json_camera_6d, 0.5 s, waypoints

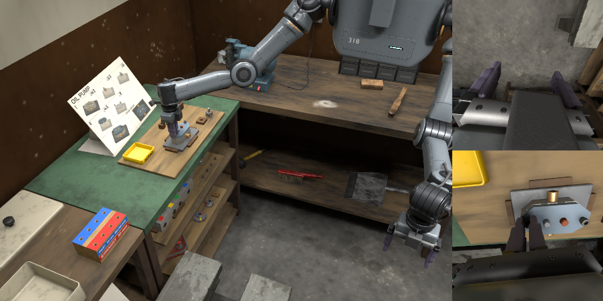R -224 -76 1629, 5 78 63, 30 -61 73, 12. L 487 277 1021, 5 77 63, -85 -30 43, 94. Base. Camera 1044, -5 -77 -63
{"right": {"position": [-0.224, -0.076, 1.629], "rotation": [-0.951, -0.155, 0.267, 0.305, -0.613, 0.729], "gripper": 0.012}, "left": {"position": [0.487, 0.277, 1.021], "rotation": [-0.521, 0.559, -0.645, -0.852, -0.298, 0.430], "gripper": 0.094}, "base": [0.000, 0.000, 0.000]}

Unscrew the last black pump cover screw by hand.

{"right": {"position": [-0.224, -0.076, 1.629], "rotation": [-0.639, 0.512, -0.574, -0.767, -0.374, 0.521], "gripper": 0.000}, "left": {"position": [0.486, 0.277, 1.021], "rotation": [-0.521, 0.558, -0.645, -0.852, -0.298, 0.430], "gripper": 0.094}, "base": [0.000, 0.000, 0.000]}
